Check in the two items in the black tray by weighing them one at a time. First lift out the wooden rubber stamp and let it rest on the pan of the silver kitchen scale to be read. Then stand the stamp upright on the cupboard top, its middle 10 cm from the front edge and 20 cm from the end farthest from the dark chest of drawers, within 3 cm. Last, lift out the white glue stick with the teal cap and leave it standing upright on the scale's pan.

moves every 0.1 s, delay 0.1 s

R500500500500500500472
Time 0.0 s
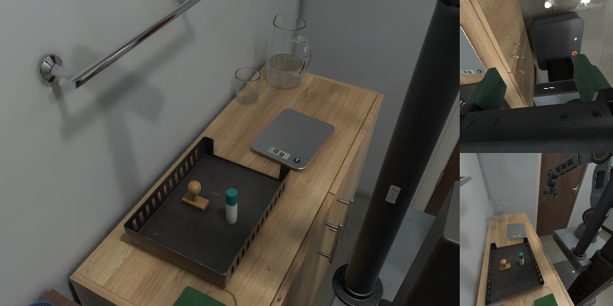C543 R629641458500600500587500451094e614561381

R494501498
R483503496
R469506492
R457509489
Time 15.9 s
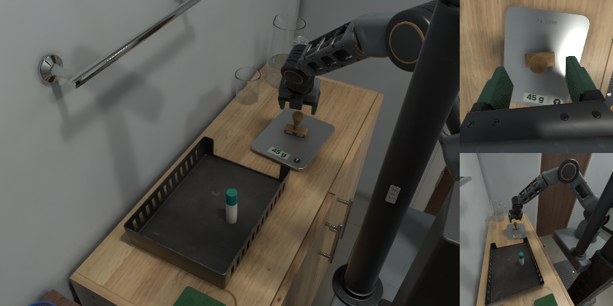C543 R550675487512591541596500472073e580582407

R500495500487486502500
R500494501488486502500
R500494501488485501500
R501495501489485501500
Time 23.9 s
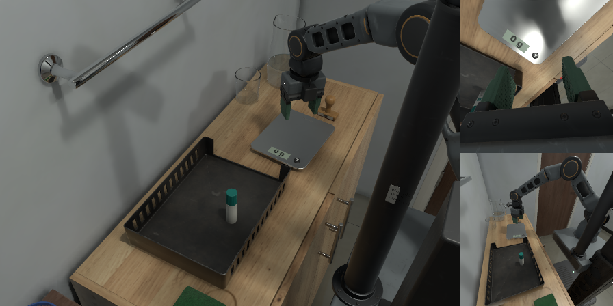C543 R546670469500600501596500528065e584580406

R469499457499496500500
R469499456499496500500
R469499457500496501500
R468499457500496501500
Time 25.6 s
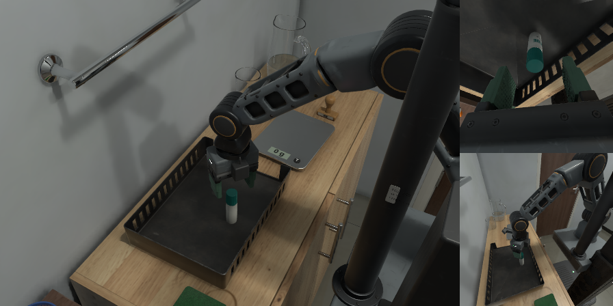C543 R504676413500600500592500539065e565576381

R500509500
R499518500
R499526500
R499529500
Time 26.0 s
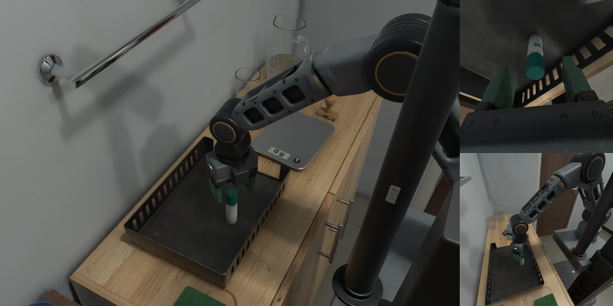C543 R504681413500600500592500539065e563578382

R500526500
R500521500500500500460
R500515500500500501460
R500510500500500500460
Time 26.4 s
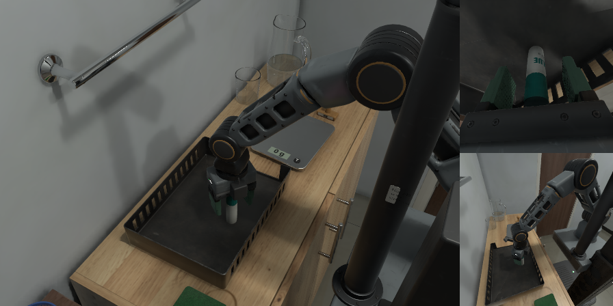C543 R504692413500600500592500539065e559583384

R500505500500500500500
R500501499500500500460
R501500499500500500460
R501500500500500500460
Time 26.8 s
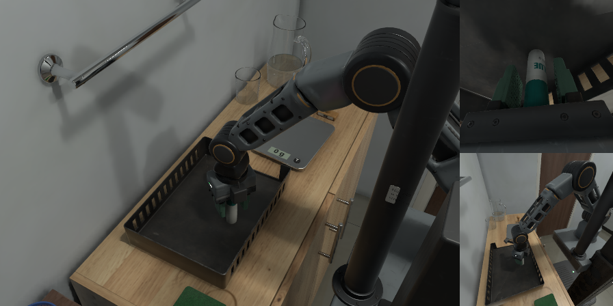C543 R504693413500600500592500539040e557585385

R500500500500500500464
hold
hold
hold
R500489500
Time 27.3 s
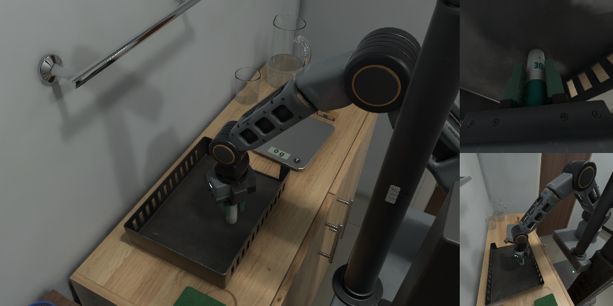C543 R504694413500600500592500539025e557585385

R501477501
R501463502
R503455505
R509455515
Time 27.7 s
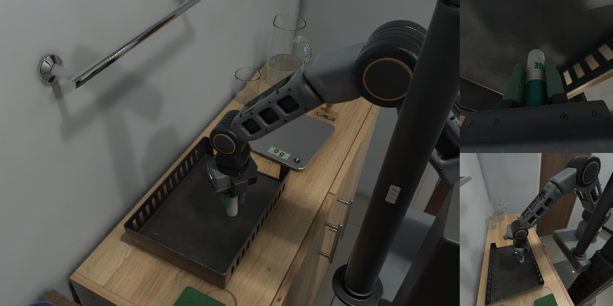C543 R504685413500600500592500539025e561580383

R517462527
R523474537
R527486543
R529495546
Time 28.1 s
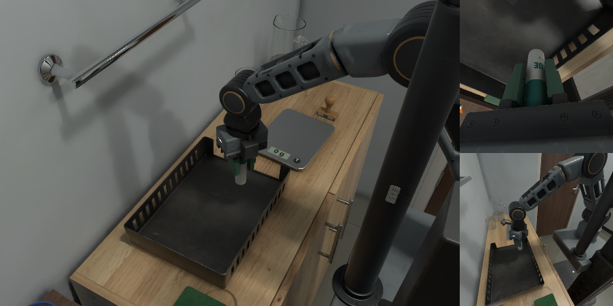C543 R510668424500600500592500539025e570573384

R529500547
R529502547
R529503547
R528504546
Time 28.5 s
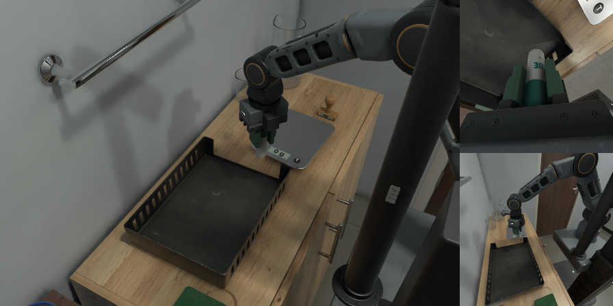C543 R523667444500600500592500539025e575575393

R528504546
R529504547
R529504547
R529506547
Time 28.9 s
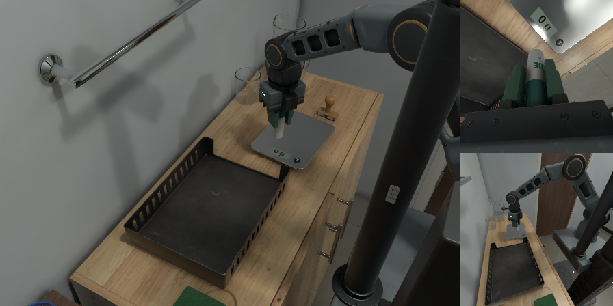C543 R535669464500600500592500539025e579579402

R528510545
R525517540
R521523533
R513523521
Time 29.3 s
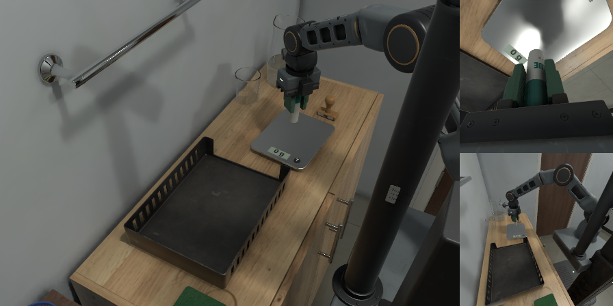C543 R548673483500600500592500539025e582588414

R505519509
R501511502
hold
hold
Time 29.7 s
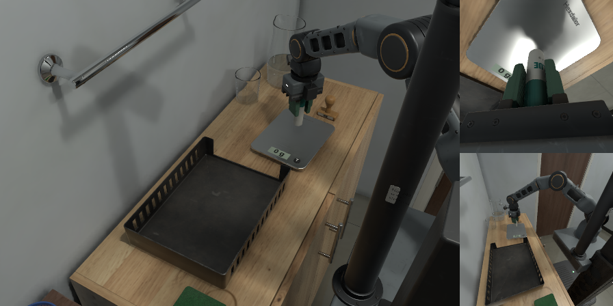C543 R551681488500600500592500539025e582594419

hold
R499507500
R500514500
R500517500
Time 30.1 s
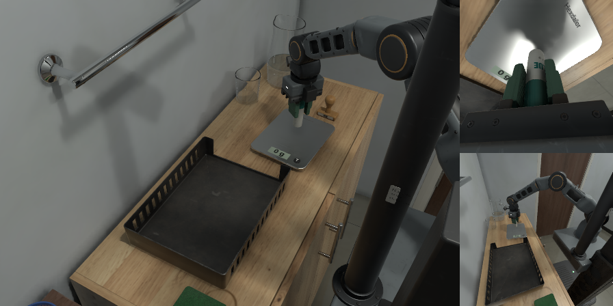C543 R551684488500600500592500539025e582595419

R500515500
R500512499
R500508500500500500540
R500505500500500500540
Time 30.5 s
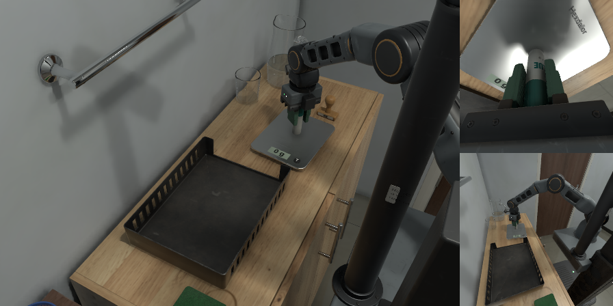C543 R551689488500600500592500539025e581598421

R500502500500500500540
R500501500500500500540
R500500500500500500540
R500500500500500500540
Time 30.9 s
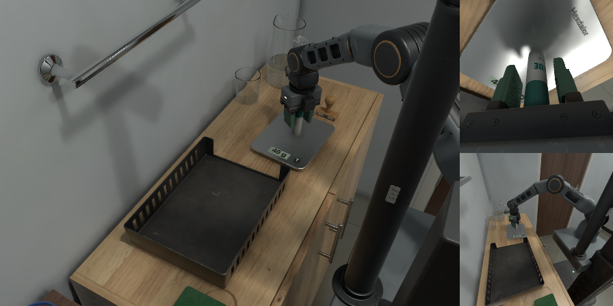C543 R551690488500600500592500539050e581599421

R500500500500500500540
hold
hold
hold
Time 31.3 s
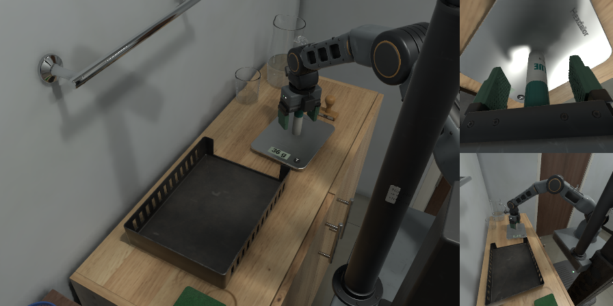C543 R551690489500600500592500539086e581599421

hold
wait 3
R501491499
R501480499
R500466500
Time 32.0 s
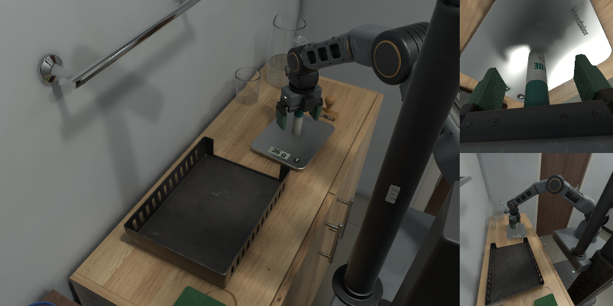C543 R551689488500600500592500539094e581598421

R500457500
R503452494
R506453487
R511463477
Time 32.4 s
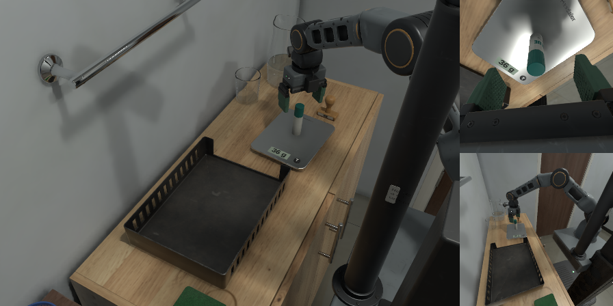C543 R552672487500600500592500539094e584589416

R514474471
R512485474
R508492483
R504498492499500500500
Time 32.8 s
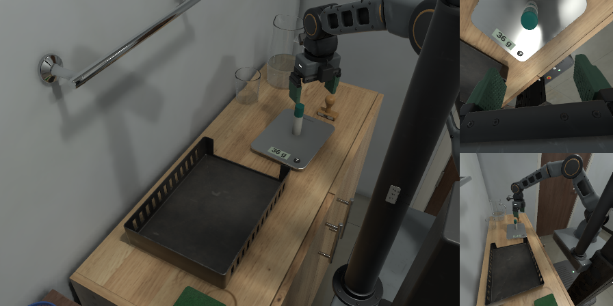C543 R557660477500600501592500539094e589577406

R502499497
hold
hold
hold
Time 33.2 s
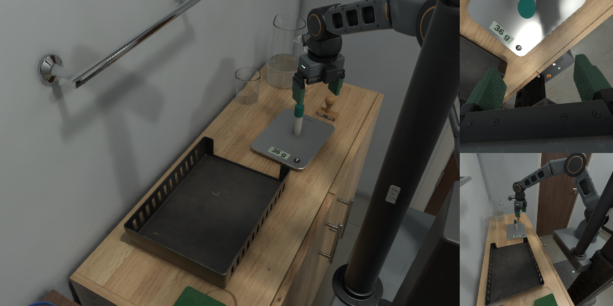C543 R558659475500600500592500539094e589575404

hold
hold
hold
hold
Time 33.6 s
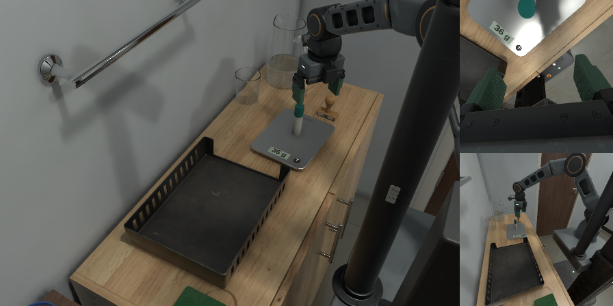C543 R558659475500600500592500539094e589575404

hold
hold
hold
hold
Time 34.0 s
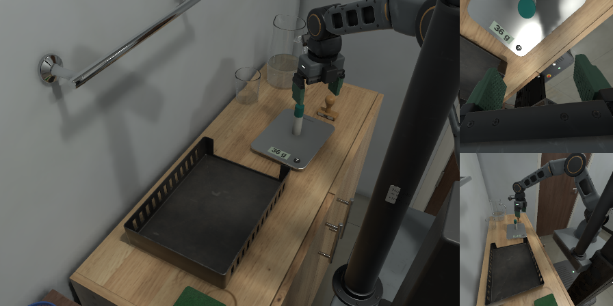C543 R558659475500600500592500539094e589575404

done
